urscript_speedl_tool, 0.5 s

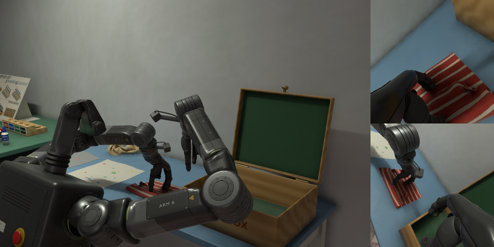R 10 423 1159, 0 100 0, 16 0 99, 49, tips 15 15 125, 24 79 126, 6 79 126, -10 40 66, -22 39 60. L -107 592 1358, -16 97 -19, -62 -24 -75, 60, tips 15 -9 125, 24 -84 125, 6 -85 125, -10 -41 66, -21 -39 59. Base. Camera 615, 0 25 97, 100 1 0

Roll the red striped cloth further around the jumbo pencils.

speedl(in_tool([0.000, 0.000, 0.000, 0.00, 0.00, 0.00]), a=5) # right
rq_move(123) # right
set_thumb([0.000, 0.000, 0.000]) # right
set_index([0.000, 0.000, 0.000]) # right
set_middle([0.000, 0.000, 0.000]) # right
set_ring([0.000, 0.000, 0.000]) # right
set_little([0.000, 0.000, 0.000]) # right
speedl(in_tool([0.000, -0.009, -0.002, 0.05, 0.00, 0.00]), a=5) # left
rq_move(46) # left
set_thumb([0.000, 0.009, 0.000]) # left
set_index([0.000, -0.018, -0.001]) # left
set_middle([-0.002, -0.015, -0.001]) # left
set_ring([0.000, 0.000, 0.000]) # left
set_little([0.000, 0.000, 0.000]) # left
set_base([0.000, 0.000, 0.000])
